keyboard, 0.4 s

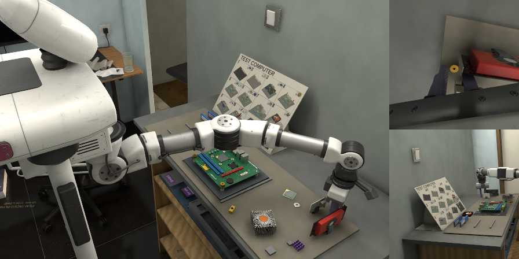R 437 801 745, 0 100 0, -58 0 -81, 26. Base. Camera 827, 0 55 84, 100 0 0

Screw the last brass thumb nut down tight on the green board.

> x26
